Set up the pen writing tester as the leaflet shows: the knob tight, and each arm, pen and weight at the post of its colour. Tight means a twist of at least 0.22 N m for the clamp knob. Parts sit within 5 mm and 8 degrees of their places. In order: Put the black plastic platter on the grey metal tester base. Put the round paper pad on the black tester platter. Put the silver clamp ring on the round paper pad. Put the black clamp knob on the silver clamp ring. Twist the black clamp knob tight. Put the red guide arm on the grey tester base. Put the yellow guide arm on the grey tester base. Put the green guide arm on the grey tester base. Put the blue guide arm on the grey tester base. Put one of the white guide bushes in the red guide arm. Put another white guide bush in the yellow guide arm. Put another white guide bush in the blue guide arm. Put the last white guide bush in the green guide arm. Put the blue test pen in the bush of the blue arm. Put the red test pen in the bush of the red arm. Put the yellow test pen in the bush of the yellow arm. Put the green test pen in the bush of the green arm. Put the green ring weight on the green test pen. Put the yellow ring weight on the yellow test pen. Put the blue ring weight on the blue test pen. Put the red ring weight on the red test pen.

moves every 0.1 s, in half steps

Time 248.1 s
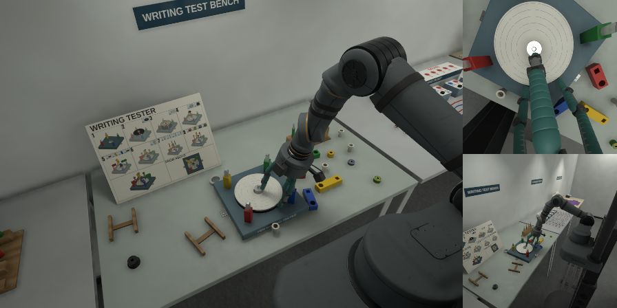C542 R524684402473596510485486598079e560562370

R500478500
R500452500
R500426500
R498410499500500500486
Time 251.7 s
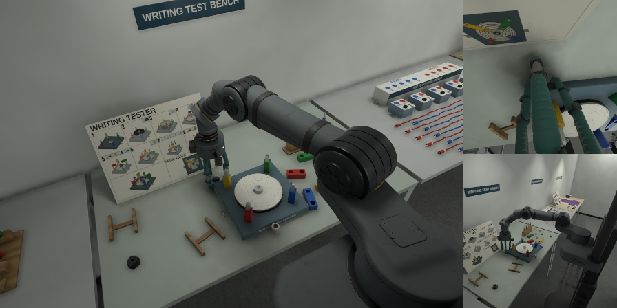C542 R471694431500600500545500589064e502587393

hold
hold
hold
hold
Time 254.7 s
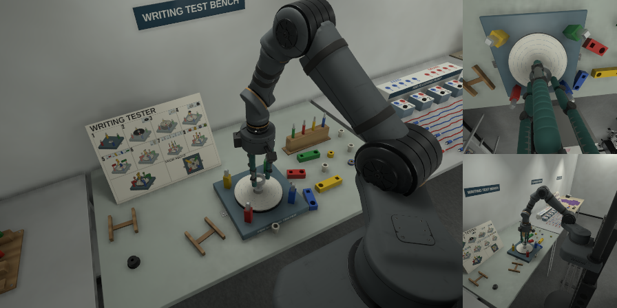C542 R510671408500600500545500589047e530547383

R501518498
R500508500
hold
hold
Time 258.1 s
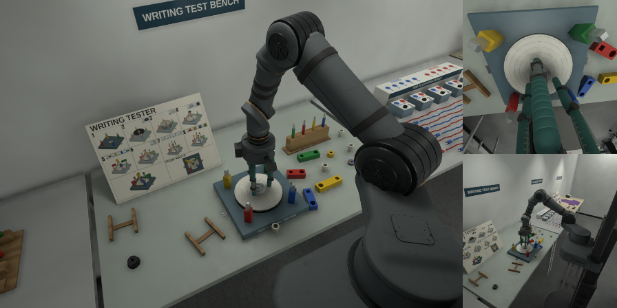C542 R510678408500600500545500589057e527553386

R486442491
R466446482500498500500
R437466466500496500500
R416488455501494498500
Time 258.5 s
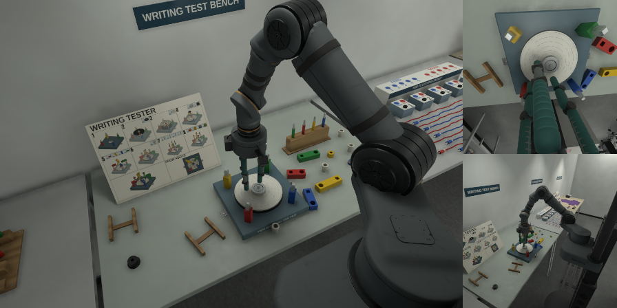C542 R501669402499600501544500590046e525545380

R406502447501492498500
R404508447500492500500
R408510448500492500500
R407510450499492502500
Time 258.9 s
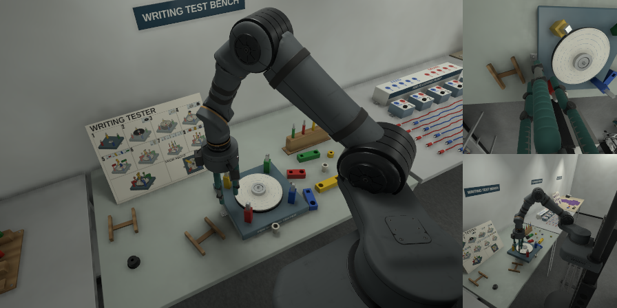C542 R481670390500600501538499593046e510547372

R405510449499492502500
R405510449500492500500
R405510449500492500500
R405510449499494502500
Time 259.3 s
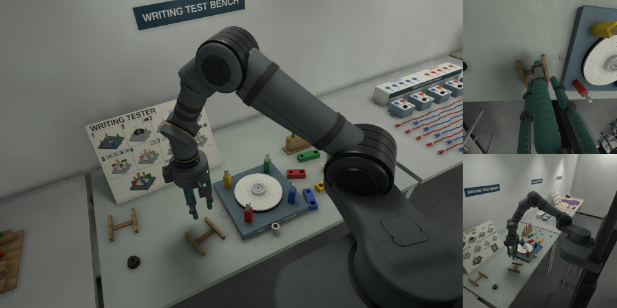C542 R463672380501600501533499594046e495551364

R406510447499492502500
R405510449499492502500
R405510449500492500500
R405510449500492500500
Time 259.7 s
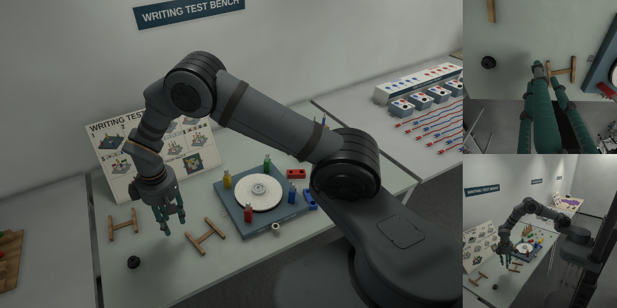C542 R440675367501600500527500596046e481558356

R404510447501492503500
R406510447501492503500
R405512449501492503500
R414520454499494502500
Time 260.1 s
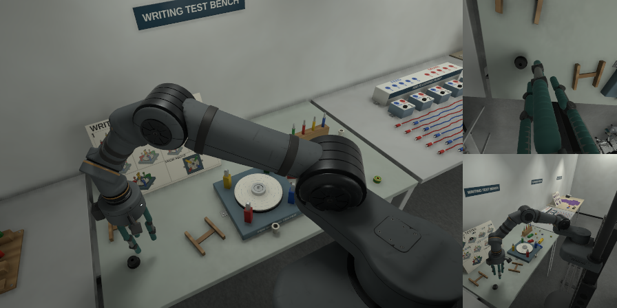C542 R423677357500600500522500597046e468567346

R432532462
R453536476501498503500
R476530490
R491520497
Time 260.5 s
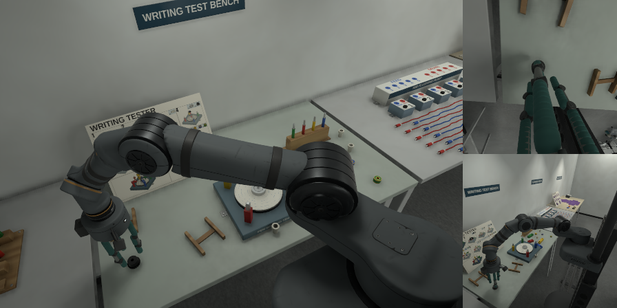C542 R412684350500600500520499598046e461577341

R497512501
hold
R500502500500500500500
hold
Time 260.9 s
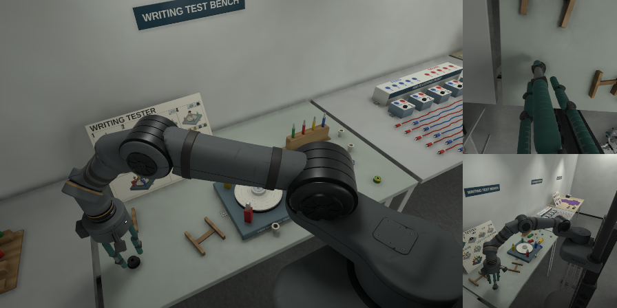C542 R412685350500600500520500598046e460578341

hold
hold
R501518503
R499538502
R500546500
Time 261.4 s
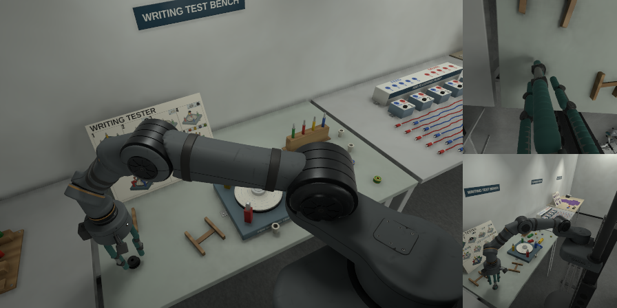C542 R412689351500600500520500598046e460581341

R498538499
R500522500
hold
hold
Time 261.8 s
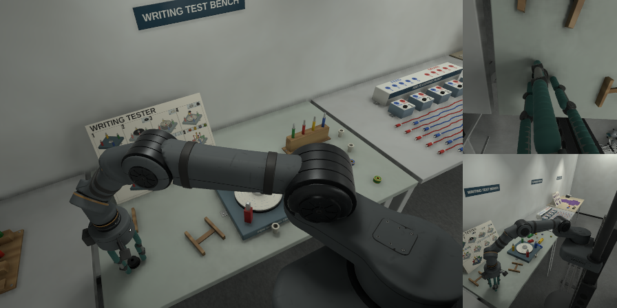C542 R412694351500600501520500598046e459586341

R500500500500500500479
hold
hold
hold
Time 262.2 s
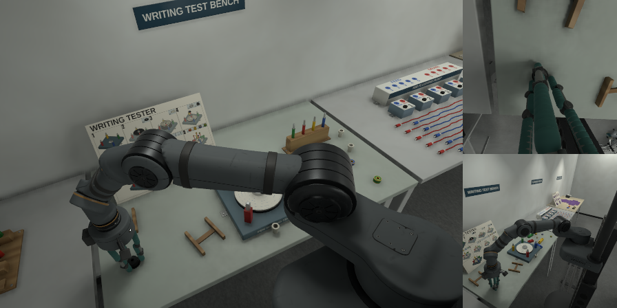C542 R412694351500600500520500598031e459586341

hold
hold
hold
R500498500500500500496
hold
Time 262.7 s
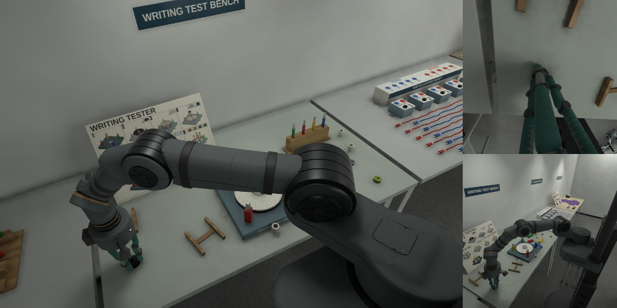C542 R412694351500600501520500598028e459586341

hold
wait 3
R502480501
R511460506500498500500
R536448518498488499500
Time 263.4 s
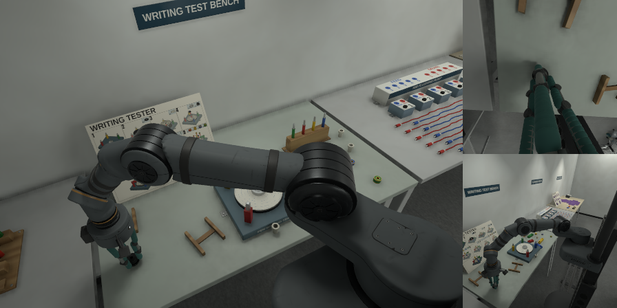C542 R412690351500600501520499598028e460581341

R564450534498474499500
R585460548498460499500e561438546
R594472553499452497500
R599480552499448497500
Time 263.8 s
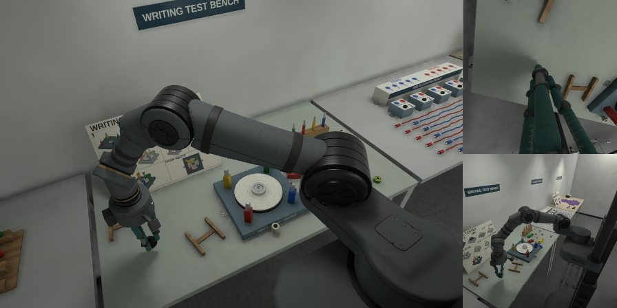C542 R426682359499600500498500600028e472568350

R597482552499448497500
R597482552499448497500
R598482554501446498500
R598482554501446498500
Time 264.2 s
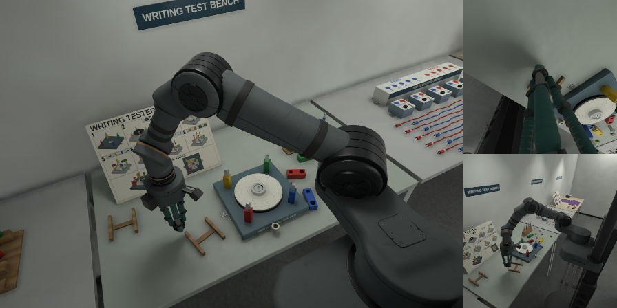C542 R449678372499600500455499589028e486558359

R597482552499448497500
R597482552499448497500
R596482553500446500500
R596482553500446500500
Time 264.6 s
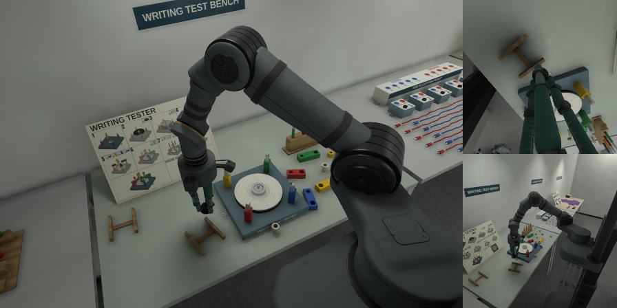C542 R470674384499600500424499565028e501551368

R597482552501448498500
R597482552501448498500
R596482553499446497500
R596484553499448497500
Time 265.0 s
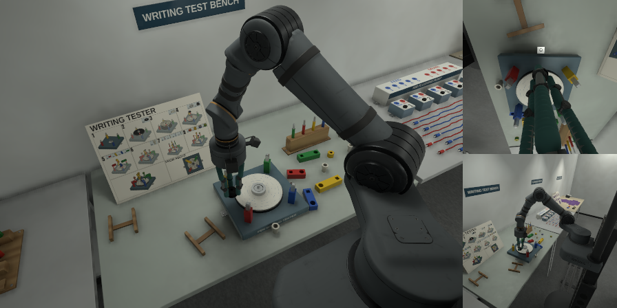C542 R488670395499600500407499536028e517547375

R594488553501452498500
R584502545500464500500
R566518535500478500500
R539526522501488498500
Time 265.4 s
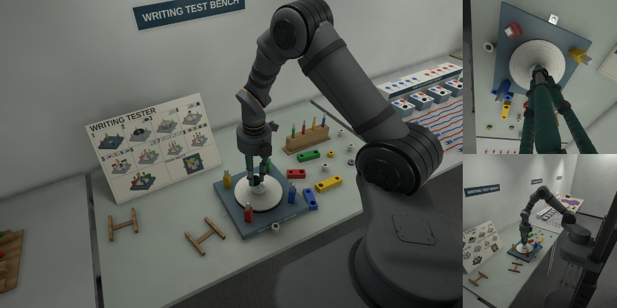C542 R508670406500600499400500505028e529546382

R515524511
R501516503
R498508499
hold
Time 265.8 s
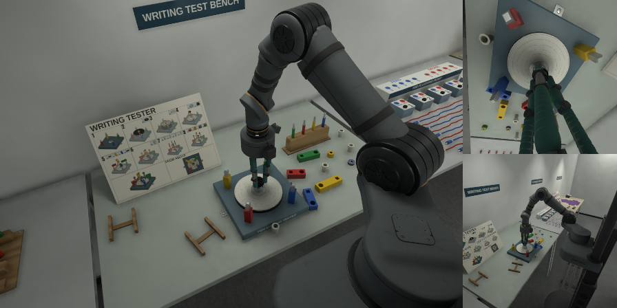C542 R510674408501600500400501502028e529549384

hold
hold
R500502500
R500506500499500502500
